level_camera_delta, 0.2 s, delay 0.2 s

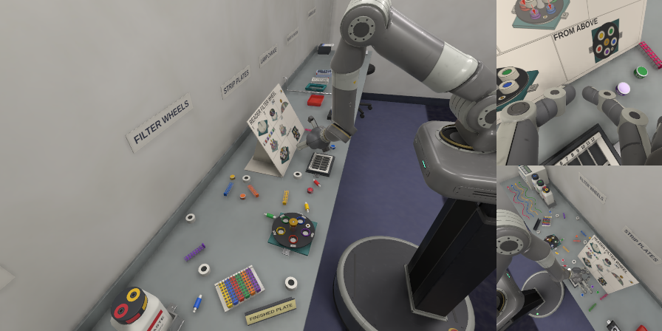R 207 680 988, -36 64 67, 86 -6 51, 8, tips 0 -17 176, 30 123 158, 0 14 178, -30 123 158. Camera 744, -6 62 78, 100 9 0

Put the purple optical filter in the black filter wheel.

R500500501500500500492t500508500i500501499m500493500r500501499
